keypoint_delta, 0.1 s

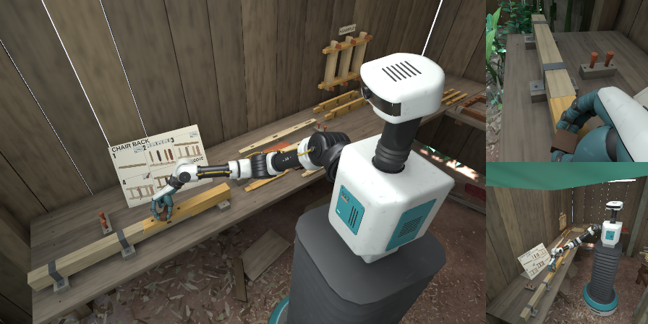R -381 909 735, 0 86 -50, -100 1 2, 22, tips 14 28 124, 24 65 125, 7 66 126, -10 43 55, -22 42 50. Base. Camera 1019, -4 65 76, 100 6 0

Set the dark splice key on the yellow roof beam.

R500500500508500500492500500t500494500i500507500m500506500r500500501l500500500 B500500500
